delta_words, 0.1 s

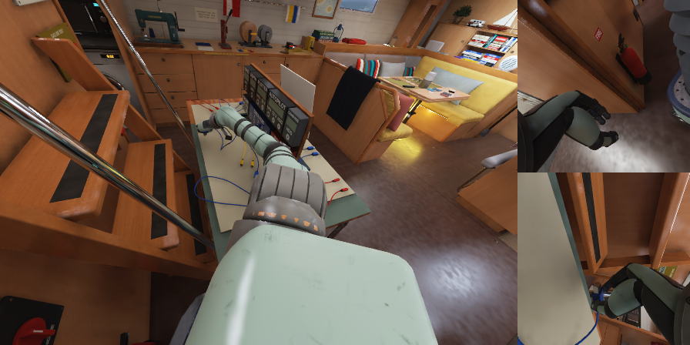R -206 491 719, -18 73 65, -97 -1 -25, 4, tips 12 28 104, 13 52 105, 6 38 54. L -170 871 -390, 0 100 1, 91 0 -42, 22, tips 12 -22 104, 18 -57 105, 4 -57 105. Base. Head -75 44. Camera 1380, 8 72 69, 99 -11 0

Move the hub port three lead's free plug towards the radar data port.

R left 4 down 16 away 8 tipaway 0 close 4t502514495i502486495m500500499 L right 0 open 1t500500500i500499500 B500500500
